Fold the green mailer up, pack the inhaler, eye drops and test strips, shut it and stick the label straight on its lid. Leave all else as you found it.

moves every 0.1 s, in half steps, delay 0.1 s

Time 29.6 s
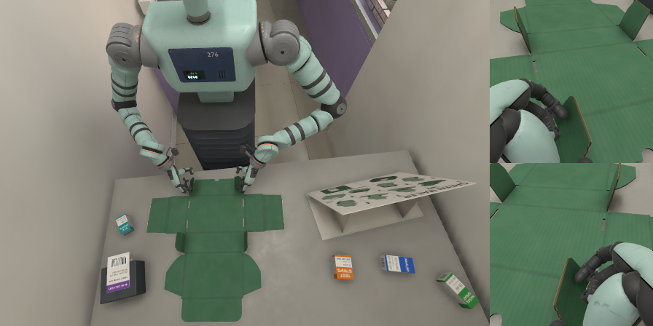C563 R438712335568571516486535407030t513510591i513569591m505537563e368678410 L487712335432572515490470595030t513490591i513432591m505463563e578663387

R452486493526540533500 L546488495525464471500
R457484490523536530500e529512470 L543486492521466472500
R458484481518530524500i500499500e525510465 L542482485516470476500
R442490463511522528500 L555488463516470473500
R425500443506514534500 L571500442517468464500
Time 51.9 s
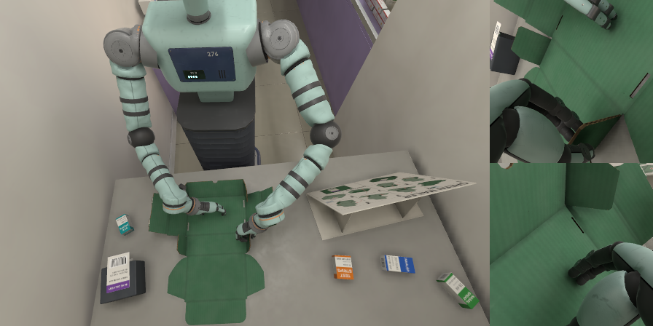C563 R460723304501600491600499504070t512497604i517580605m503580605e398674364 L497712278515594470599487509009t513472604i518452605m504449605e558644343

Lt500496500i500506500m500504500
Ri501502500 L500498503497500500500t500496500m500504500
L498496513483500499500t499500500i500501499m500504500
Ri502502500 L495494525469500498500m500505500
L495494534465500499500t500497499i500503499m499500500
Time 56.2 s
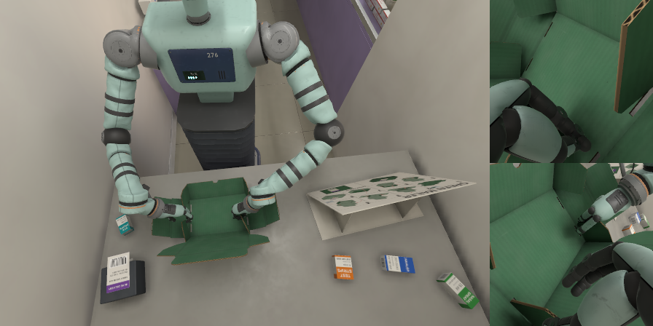C563 R436700293495597478599507509036t513516605i518563605m503564605e380665360 L492720300515597483599486508000t509461602i516470600m503453604e562648349

hold
hold
R500498503
hold
R500510500t500506500i500495500m500495500 Lt516478487m502517490
R499534493
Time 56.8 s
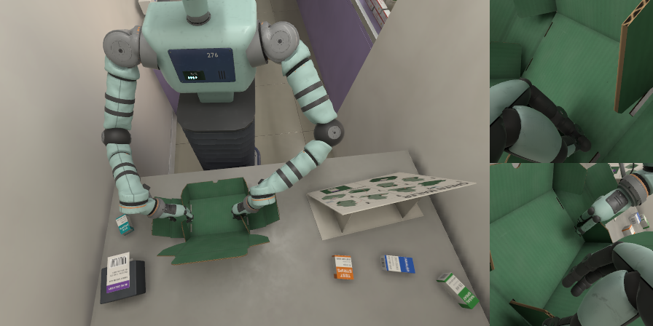C563 R436700293495597478599507509036t513516605i518563605m503564605e380665360 L492720300515597483599486508000t509461602i516470600m503453604e562648349

R501550489500498500500t500506500m500495500
R501554489t500505500i500496500m500495500
R501540492t500505500i500496500m500495500
R500516497500500500500t500505500i500496500m500495500
Rt500505500i500496500m500495500
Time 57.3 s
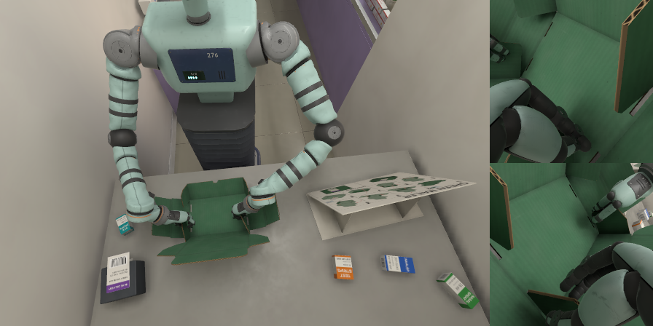C563 R436712290495598478599507510021t513523605i518557605m503556605e385667360 L492720300515597483599486508000t509461602i516470600m503453604e562648349

R500496503t500505500i500496500m500495500
Rt500505500i500495500m500495500
Rt500505500i500495500m500494500
Rt500505500i500495500m500494500
Rt500506500i500495500m500494500
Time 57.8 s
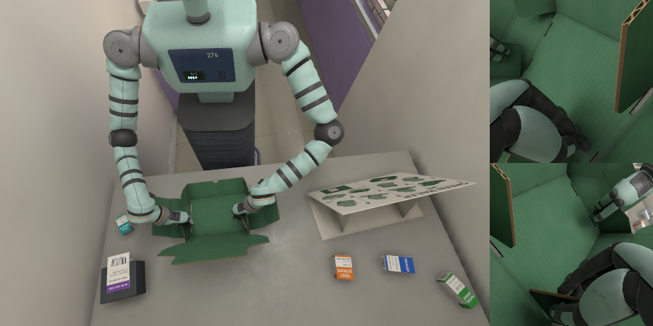C563 R436712290495598479599507510007t513530605i518550605m503549606e385667360 L492720300515597483599486508000t509461602i516470600m503453604e562648349

Rt500502500i500495500m500499500
Rt500501499i500495500m500500499 Lm502518489
Rt500510497i500496499m501495498
Rt502523490i499489494m501490495
Rt504534482i498482489m501486493
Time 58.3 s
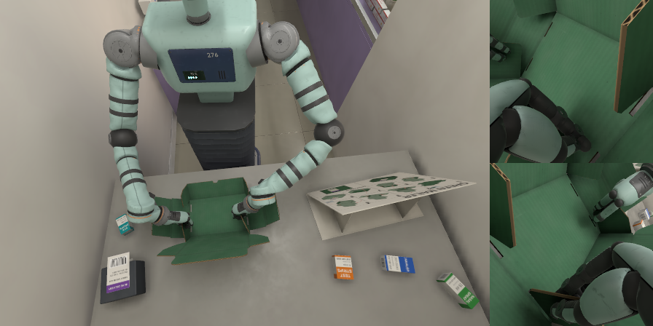C563 R436712290495598479599507510001t513532605i518544606m503547606e385667360 L492720300515597483599486508000t509461602i516470600m503454604e562648349

Rt505536479i498480488m501485492
hold
Lt509488495i499505497m501509495
L503498500t500501500i500501500m500501500
Rt507535479 Li500499500m500499500
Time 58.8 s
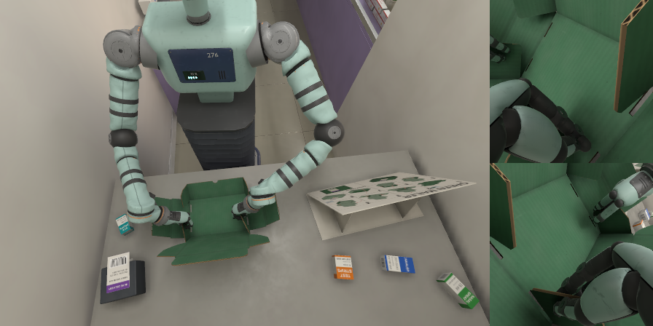C563 R436712290496598479599507510000t511535605i518543604m501546606e385667360 L492720300515597483599487508000t509461602i516470600m502453604e562648349

R498498501 L503498500t501501500i500498500m500499500
Lt502501500i500497501m500498500
L500496500t502502500i500497500m500498500
Lt503510501i501483503m500491500
Lt504517502i502471503m500487499
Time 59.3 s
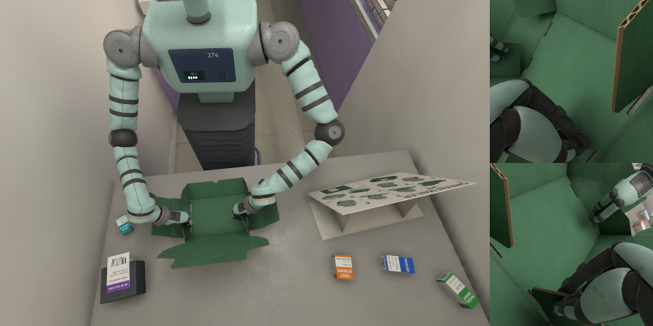C563 R436712290496598479599507510000t512535605i518543604m501545606e385667360 L492720300515597483599486508000t507464602i516468601m502450605e562648348

R498500504 L503488503500500503500t505519503i502465503m501484499
R501504507 L507476505501498510500t504514502i502471501m503486500
R502510511 L509462508502494517500i500490501m502496501
R505514515 L512448514504494520500i499501501m501502501
R504518517 L511434516507496515500
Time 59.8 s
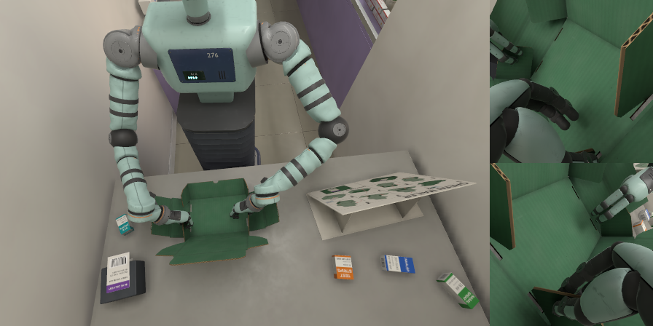C563 R437713291496598478599507510000t512535605i518543604m501545605e385668361 L493715301508598484599493510039t512483604i519431604m504432605e567646350

R503520516503500500500 L511428519509498508500t500501500i500503501m500503500
R500522513506500500500 L508438530513500502500
R501524510 L505456546515500503500
R499524508504500502500 L506474553515500503500
R499524508i498480488m503489494 L504488554514500501500
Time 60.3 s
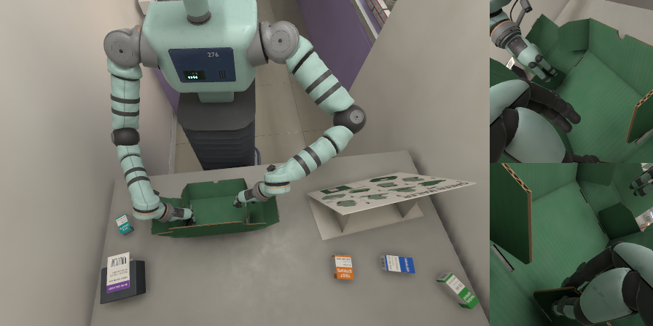C563 R438717294496598480599507510000t513534605i518544605m502543604e385670363 L496699309501600494599500512036t512485604i518436605m504436605e576637353

R500522506 L503506547511500501500
R498520504504502499500 L503524531510502499500
L500526516507502499500
R498518504503500500500 L498512504
L498500501501500502500
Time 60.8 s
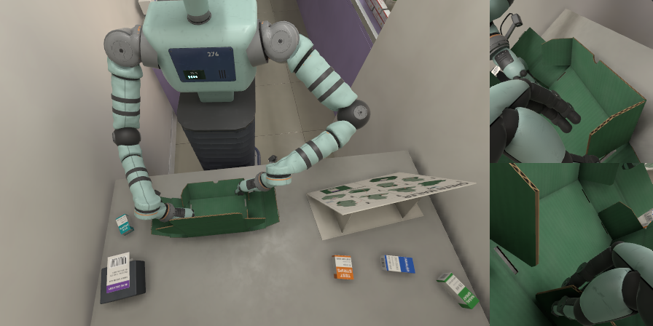C563 R438718295496598481599506510000t513534605i517543604m502542603e386670363 L497703320500600503599499511036t512485604i518436605m504436605e578638356

hold
hold
R497518505503500495500 L497516497t500495500i500505500m500505500
R495518504504500489500 L495532494500502500500
R495518504505500488500 L493536492500504500500i500505500
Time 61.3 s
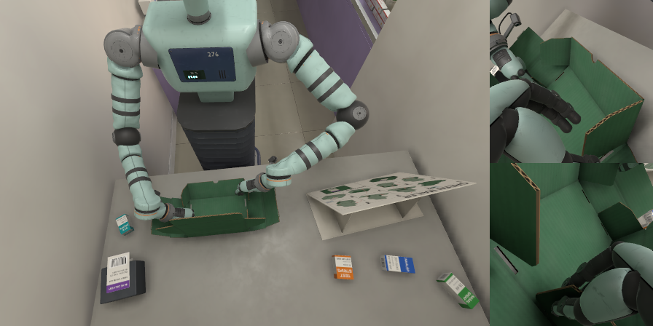C563 R438718295497598481599505510000t513534605i517543604m502542603e386670363 L497704319499600504599500511035t513484604i518437605m504437605e578639357

R495518504505498488500 L493534495t500496500i500505500m500505500
R495518504504498489500 L496520498t500496500i500505500m500505500
R497518505504500489500 L499506498t500496500i500505500
R497518505504500489500 Lt500495500i500506500m500505500
R497518505502500490500 Lt500496500i500506500m500505500
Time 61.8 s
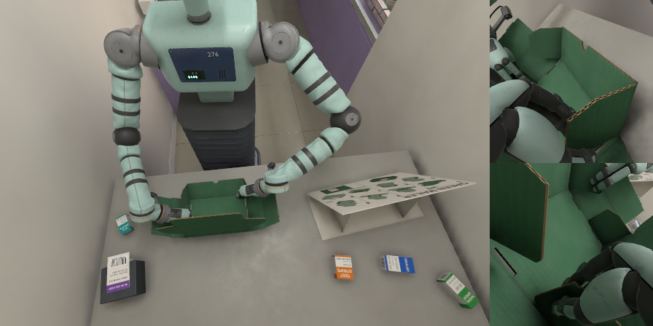C563 R438718295508598483599493511000t513534605i517543604m502543604e385670364 L496712318499600504600500509020t513478605i518445605m504445605e575644356

R498518504503498492500 Lt500495500i500506500m500505500
R498518504503498492500 Lt500495500i500506500m500505500
R498518504503500492500 Lt500495500i500506500m500505500
R498518504503500492500 Lt500495500i500506500m500505500
R498518504502500493500 Lt500495500m500505500
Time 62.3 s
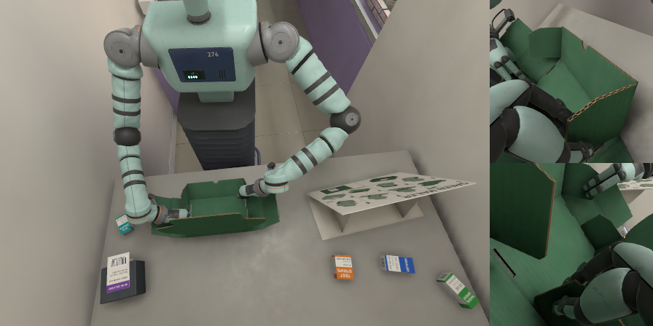C563 R438718295517597484598485512000t513535605i517544604m501544604e386671364 L496712318499600504600500509006t513471605i518454606m504452605e575644356

R498518504503500495500 Lt500499500
R500518506503500495500 Lt501487495i499510496m500503498
R500518506502498496500 L499498498t503474487i498518490m500506495
R500518506502498496500 L495504491502502499500t505466480i497524486m500509494
R498516504502500496500 L490510482t504468481
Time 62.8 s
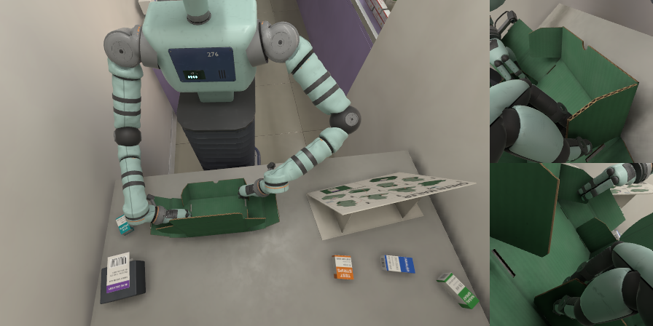C563 R437718295523596484597479513000t512536604i518545605m501545605e386671365 L496712318500600504600500509000t513467604i518457606m504457604e574644356

R500516503503500497500 L490516477500500500500i497524486m501509495
R500518503503500497500 L495520475494500500500
L499526477493500498500i497524487m502511494
R500516506499500498500 L500530479493500498500
R501518507479500500500 L500534482
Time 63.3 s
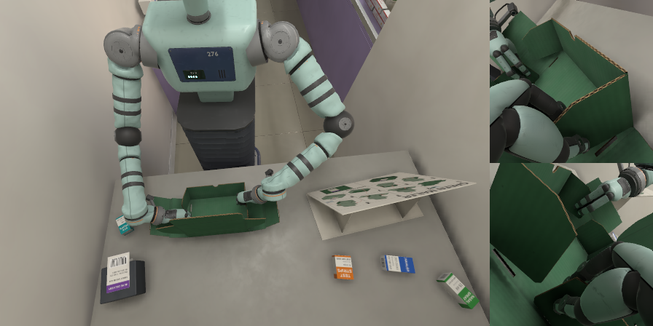C563 R437718295525595484596476512000t513536604i518545605m501545605e386671365 L494716312500600502600500508000t512466604i518457605m504456605e570647354

R502520511455500499500 L500532487
R502520514441502498500 L500520494
R502520514436502499500e523546591 L502510499
R503520510450506506500
R505516506469512513500
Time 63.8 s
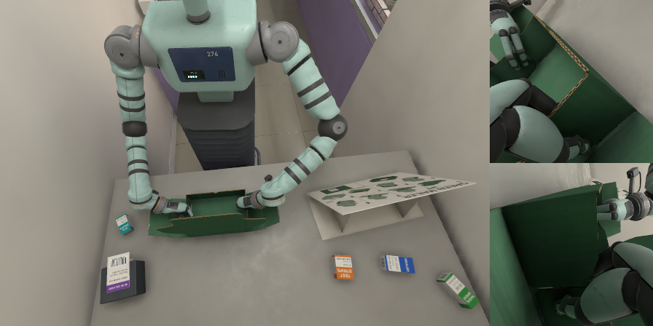C563 R437719296525578442597484520000t511537604i517546605m501546606e388682385 L494721309500600501600500509000t512466604i518458605m507456605e567650353

R507514505483516517500
R508514503492522518500 Lt506469482i497523487m497512493
R517520501496534514500e533514532
R524524500499542508500e539514530
R523524499501534504500e539510522
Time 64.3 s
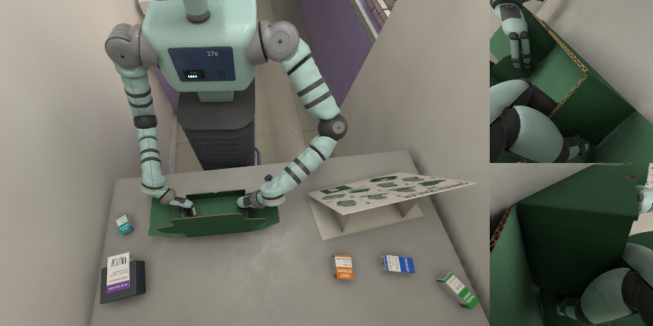C563 R438720296503572431600498502000t510536604i517544604m501545606e393685392 L494721310500600501600500509000t512466604i518458605m504456605e567650353

R519526497501520504500e530506514 Lt508468481m501511493
R511524498503510503500e515504505
Re506502500
R502522499
Lm497512492
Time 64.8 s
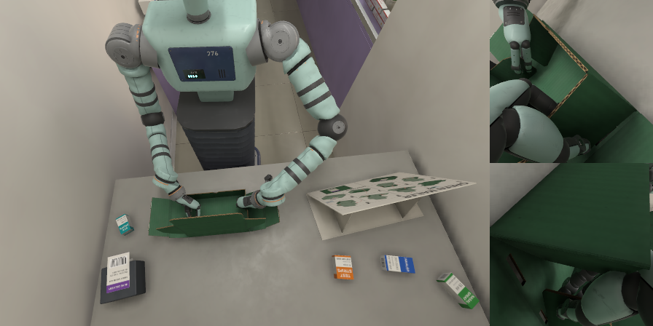C563 R441721296490571431599499485000t508535604i517544604m501544605e398686396 L494721309500600500600500509000t513467604i518458605m507457605e567650353

Lt505475487i498517491m497509494
L503506500t502491497i499506498m499503499
L502500499t500501500i500499500m502500500
L500492497t501501500i500499500m501499500
L497478497t501502500i500498500m501498500
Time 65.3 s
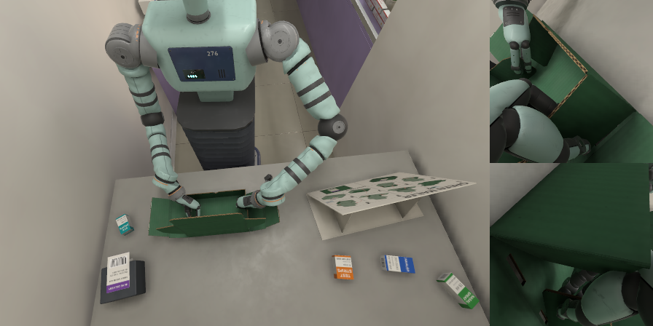C563 R441721296491572431599499485000t508535604i517544604m501544605e398686396 L494720310501600500600499509000t512468604i518457606m506456605e567650353

L498462494i500495501m501497500
L499448490t500504499i500489499m501493500
L507432489t500510499i500483499m500489500
L518422487501496502500t500515500i500481499m499486500
L539424485501474502500t500518501i500482500m498483501
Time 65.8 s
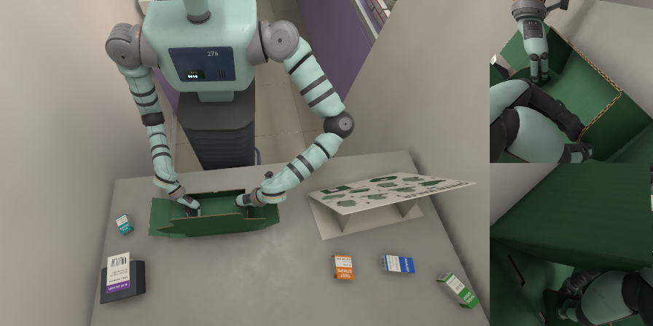C563 R441721296490571431599499485000t508535604i517544604m501544605e398686396 L494706308500600500600500509017t513476604i518448605m507446605e572641352

L564434485503448503500t500515500i500484500m499486500
L581448484502426506500t500509500i500490500m499490500
L588464486502412509500m498494500
L577478492502412514500
L566490497500418521500m498499500
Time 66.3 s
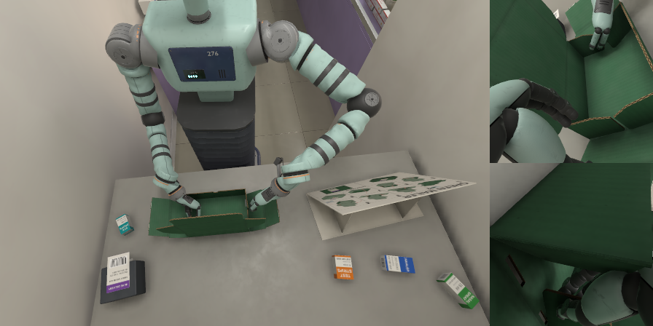C563 R441721296490571431599499485000t508535604i517544604m501544605e398686396 L512692305496600500581503559050t513492604i518429605m506429605e586630362

L561498498498422525500
L561508498498428531500
L564530501497434537500
L562548502500442537500
L538538502500466524500
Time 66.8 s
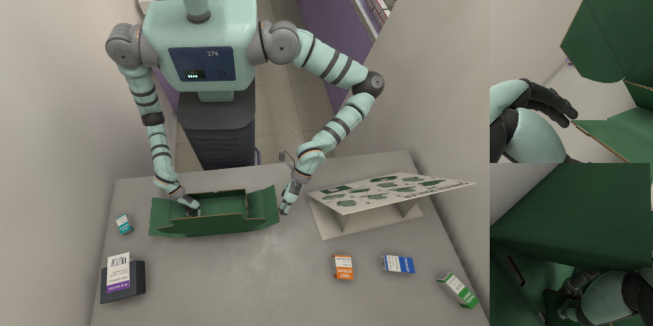C563 R441721296490571431599499485000t508535604i517544604m501544605e398686396 L529693305473596488520517596052t513493604i518429605m504428605e594636383

L513516500499488508500
L502506496
hold
hold
Le497510505
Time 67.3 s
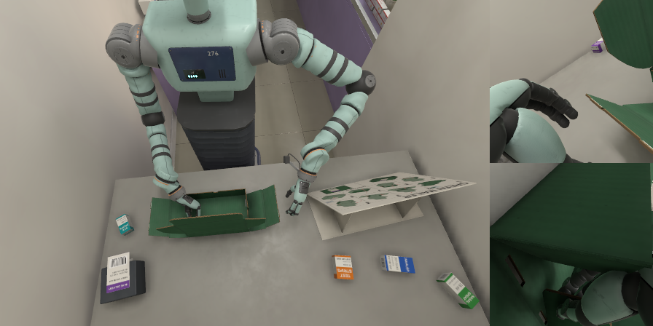C563 R441721296490571431599499485000t508535604i517544604m501544605e398686396 L534698305465592483503519598052t513493604i518429605m504428605e594642391

L497500497e487534519
Le475558532
Le463574540
Le452580539
L499500496e439584536
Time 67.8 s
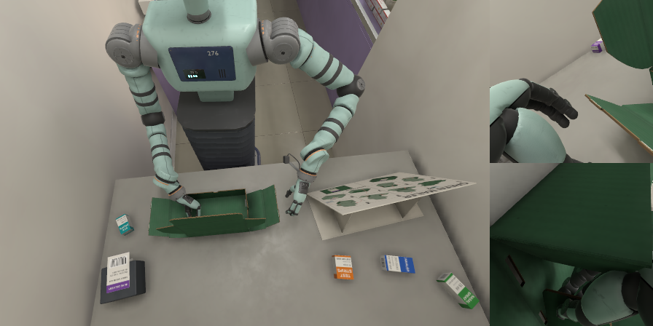C563 R441721296490571431599499485000t508535604i517544604m501544605e398686396 L534698305465592484503519598052t513493604i518429605m504428605e586658399

Le425584532
Le413582527
L499498496e401576519
Le390570510
Le381560499
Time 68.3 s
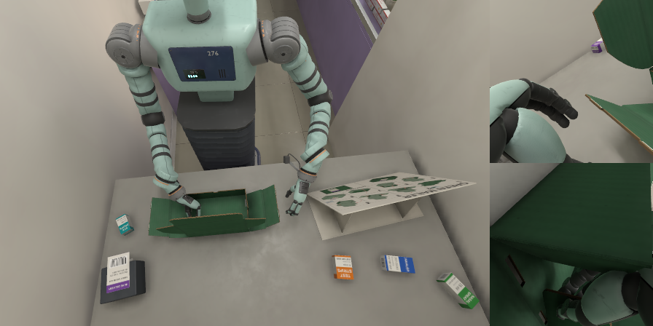C563 R441721296490571431599499485000t508535604i517544604m501544605e398686396 L534698305464592484503519598052t513493604i518429605m504428605e567675405

Le373550487
Le392532482
hold
hold
L502500496
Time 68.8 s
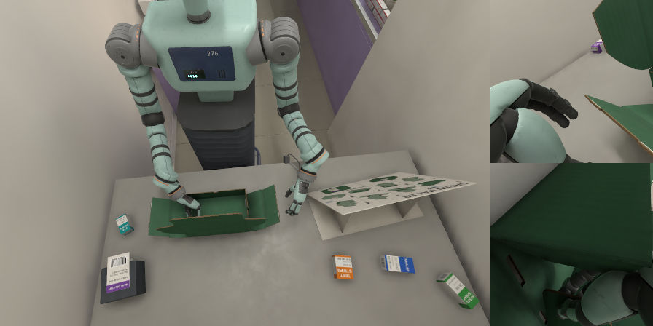C563 R441721296490571431599499485000t508535604i517544604m501544605e398686396 L533698305464592484503519598052t513493604i518429605m504428605e541686402

hold
L499504496
L485544495491496511500e498502528
L468592496481492524500e508500556
L455594496477492525500e517496551
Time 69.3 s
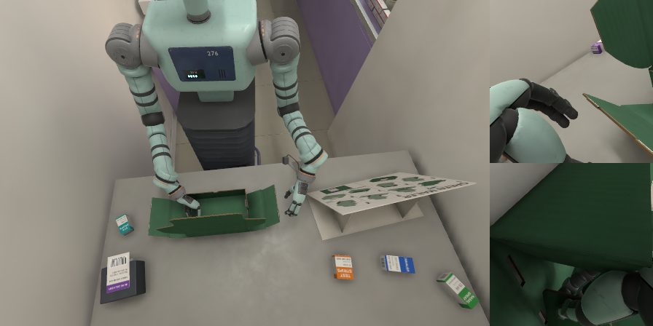C563 R441721296490571431599499485000t508535604i517544604m501544605e398686396 L531705305460589479500524597052t513493604i518429605m504428605e542686408

L445568497477498520500e519494531
L441538498477502510500e508496519
L436514499473506502500e500498513
L433486499462516493500e518496506
L439464500456524482500e536492499
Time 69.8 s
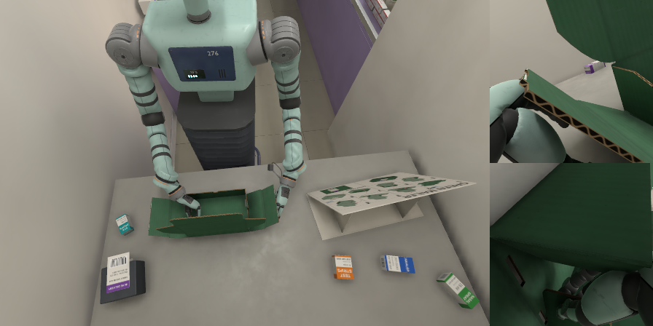C563 R441721296490571431599499485000t508535604i517544604m501544605e398686396 L515716304450576459499547588052t513493604i518429605m504428605e545685413

L443458501456532477500e538490489
L445460500458538475500e520494480
L449470496468546478500i501499500
L454482495480554477500
L459492493489560475500i502498500
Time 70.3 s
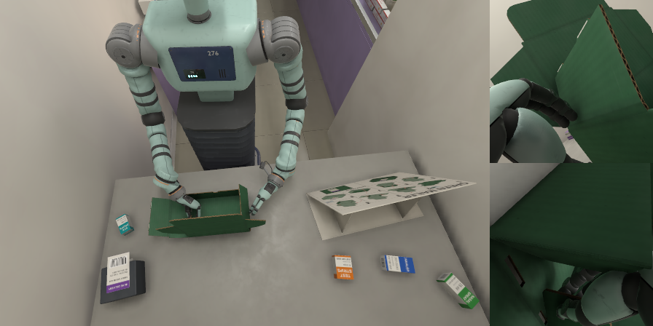C563 R441721296490571431599499485000t508535604i517544604m501544605e398686396 L501707305449569449534571562051t513493604i516430605m504428605e550684409

L465498493496562474500i502498501
L474504491505560475500
L479510491511554472500i502501501
L481514493516546463500
L481516493517540449500i501501500
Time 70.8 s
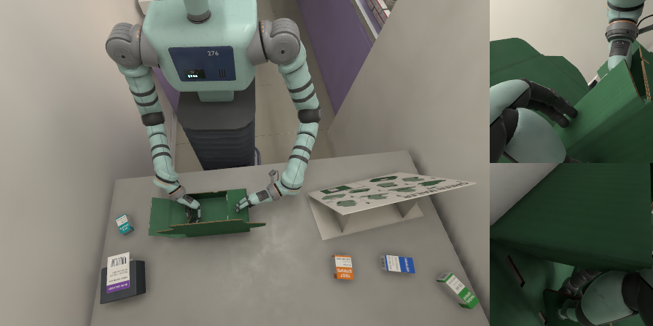C563 R441721296490571431599499485000t508535604i517544604m501544605e398686396 L493707305446581477575559530053t513493604i518427606m503428605e560676386

L484518493516532442500
L488524495513524441500t500495500i499500499
L492528497510518450500t500491500i499502500m500503500
L495530497506512461500
L497528497502506475500t500493500i499503500m500504500
